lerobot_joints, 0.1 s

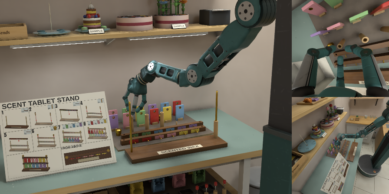R joints -5 38 56 26 -45 148, 688 110 127, 21 13 -97, -86 -44 -24, 29, tips 0 -23 153, 20 11 152, -20 12 153. Torso joints 743. Base. Camera -725 952 667, 81 -52 -28, -55 -83 -3
{"j1.pos": -5.5, "j2.pos": 38.1, "j3.pos": 55.9, "j4.pos": 26.4, "j5.pos": -45.3, "j6.pos": 148.3, "grip.pos": 20, "thumb_x.pos": 0.0, "thumb_y.pos": -22.7, "thumb_z.pos": 152.6, "index_x.pos": 19.5, "index_y.pos": 11.3, "index_z.pos": 152.5, "middle_x.pos": -19.9, "middle_y.pos": 11.5, "middle_z.pos": 152.6, "t1.pos": 743.1, "forward.pos": 0.0, "left.pos": 0.0, "turn_left.pos": 0.0}

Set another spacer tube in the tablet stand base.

{"j1.pos": -6.7, "j2.pos": 39.3, "j3.pos": 52.1, "j4.pos": 25.6, "j5.pos": -42.0, "j6.pos": 147.6, "grip.pos": 19, "thumb_x.pos": 0.0, "thumb_y.pos": -22.8, "thumb_z.pos": 152.6, "index_x.pos": 20.0, "index_y.pos": 11.9, "index_z.pos": 152.3, "middle_x.pos": -20.0, "middle_y.pos": 11.7, "middle_z.pos": 153.1, "t1.pos": 743.1, "forward.pos": 0.0, "left.pos": 0.0, "turn_left.pos": 0.0}
